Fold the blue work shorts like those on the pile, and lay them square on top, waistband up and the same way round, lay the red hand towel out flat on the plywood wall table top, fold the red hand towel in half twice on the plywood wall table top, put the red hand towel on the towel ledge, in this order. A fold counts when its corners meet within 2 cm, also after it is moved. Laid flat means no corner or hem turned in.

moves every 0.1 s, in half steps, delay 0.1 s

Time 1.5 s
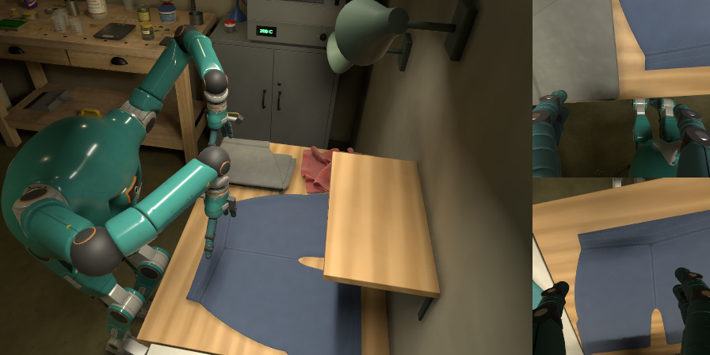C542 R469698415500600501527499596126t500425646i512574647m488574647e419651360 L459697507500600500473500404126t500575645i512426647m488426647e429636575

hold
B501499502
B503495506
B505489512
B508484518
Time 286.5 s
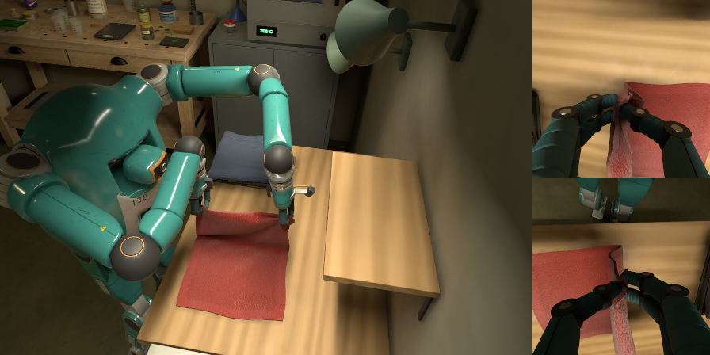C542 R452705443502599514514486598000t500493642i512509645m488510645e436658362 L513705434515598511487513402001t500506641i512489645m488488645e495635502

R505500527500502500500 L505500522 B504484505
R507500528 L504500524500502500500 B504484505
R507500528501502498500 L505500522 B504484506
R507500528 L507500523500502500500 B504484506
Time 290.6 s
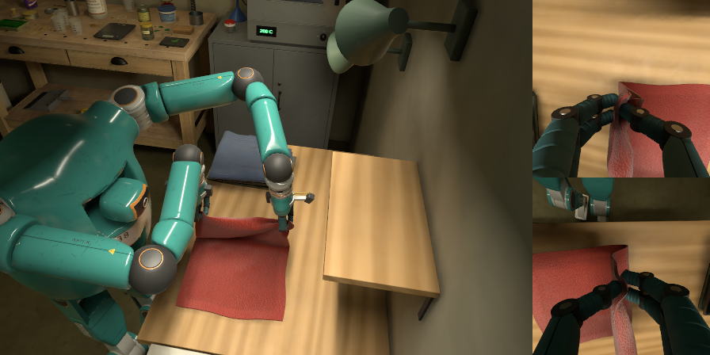C542 R451710437502599517513483598000t500493642i512509645m488510645e444661354 L512709430515598515488517402001t500506641i512489645m488487645e484635492

R494532457508500497500 L495532464508500497500
R492532456508498497500 L495532464508500497500
R494532457510498498500 L494532462508500497500
R494532457509500500500 L494534462510500498500
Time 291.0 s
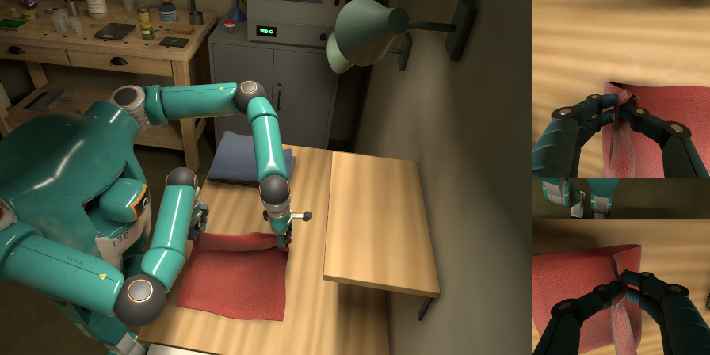C542 R450717428504597524512476596000t500493642i512509645m488510645e439667340 L511716422516596521489523403001t500506641i512489645m488487646e486639480

R492534456507500499500 L494534462507498499500
R492532456507500499500 L496532463507498499500
R494532457507500499500 L495532464507500499500
R495532455505500498500 L496532463505500498500
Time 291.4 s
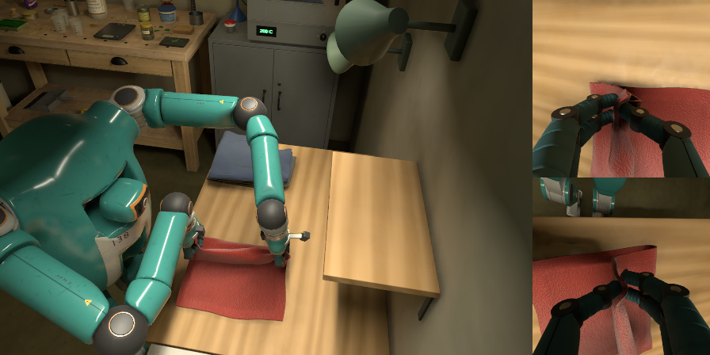C542 R449723420505596529512471595000t500493642i512509645m488510645e434672331 L510722414517595527490529405001t500506641i512489645m488487646e486643471

R492532456505500498500 L496532463504500500500
R492532456505500498500 L494532462506500501500
R494532457504500500500 L493532463507500499500
R495530460504500500500 L495530464505500498500
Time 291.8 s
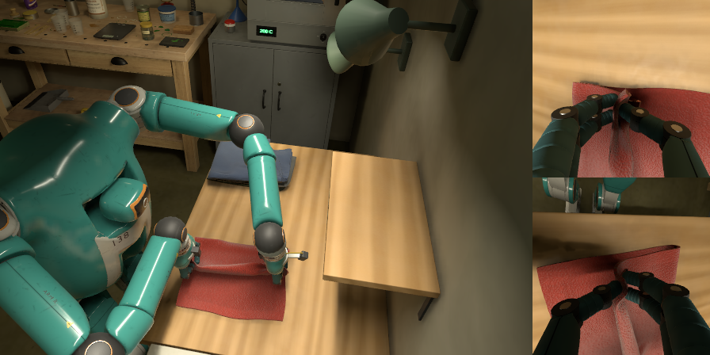C542 R447731409506594533512466593000t500493642i512509645m488510645e423677318 L509730405517593532490534406001t500506641i512489645m488487646e484651456

R493526463505500498500 L497526470504500500500
R494522471505500498500 L497520474504500500500
R495516478 L498514481
R499508488 L498508490m500521490
